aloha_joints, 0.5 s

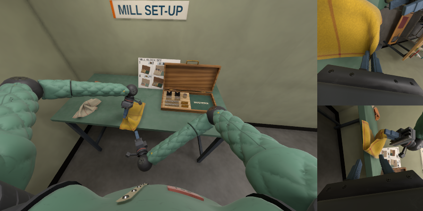R joints 60 11 -125 116 -35 -94 19, 492 181 874, 89 42 -18, 16 7 98, 51. L joints 80 47 -107 102 -82 101 139, 615 290 930, -57 26 -78, -79 6 60, 8. Torso joints 827. Base. Head 3 47. Camera 144 8 1585, 67 3 -74, 5 -100 0
[1.388, 0.812, -1.865, 1.787, -1.434, 1.758, 2.427, 0.07, 1.051, 0.194, -2.182, 2.025, -0.612, -1.637, 0.325, 0.46, 0.827, 0.000, 0.000, 0.000, 0.054, 0.821]

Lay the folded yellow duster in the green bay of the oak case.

[1.389, 0.805, -1.867, 1.781, -1.427, 1.771, 2.431, 0.58, 1.051, 0.194, -2.182, 2.025, -0.612, -1.636, 0.325, 0.46, 0.827, 0.000, 0.000, 0.000, 0.057, 0.818]
